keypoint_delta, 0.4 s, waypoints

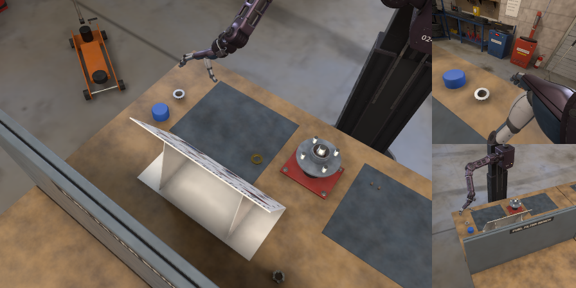R -62 909 883, -24 89 -39, -87 -1 50, 81, tips 13 -31 89, 18 110 90, 4 111 90, -10 110 88, -26 105 70. Base. Camera 974, 0 84 55, 100 0 0

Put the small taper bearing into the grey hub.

R497502498500500500500500499t500500500m500500500r500500500l500501500 B537460499
